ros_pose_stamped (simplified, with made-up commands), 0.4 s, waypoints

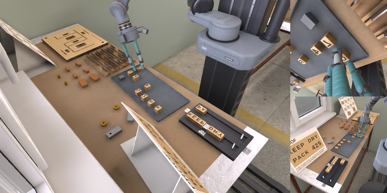R 372 -256 839, 3 47 -88, -8 -88 -47, 42. Base. Camera 948 442 1474, -48 -55 -69, -74 68 -3
pose: {position: {x: 0.3717, y: -0.2555, z: 0.8392}, orientation: {x: -0.969, y: 0.041, z: -0.007, w: 0.244}}
gripper: {position: 0.0418}
base: {forward: 0.0000, left: 0.0000, turn_left: 0.000}

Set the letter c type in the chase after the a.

pose: {position: {x: 0.3719, y: -0.2552, z: 0.8332}, orientation: {x: -0.969, y: 0.041, z: -0.008, w: 0.244}}
base: {forward: 0.0000, left: 0.0001, turn_left: 0.000}
